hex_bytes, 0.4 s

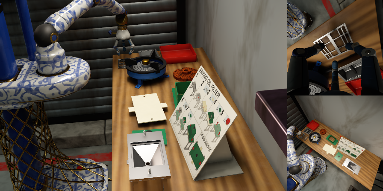R -173 857 2118, -1 100 0, 83 1 56, 63, tips 0 -40 147, 34 20 147, -34 20 146. Base. Camera 939, -3 49 87, 100 6 0

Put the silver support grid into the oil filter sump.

7F281E88B8008008008DA800800800800800800800800800800800800
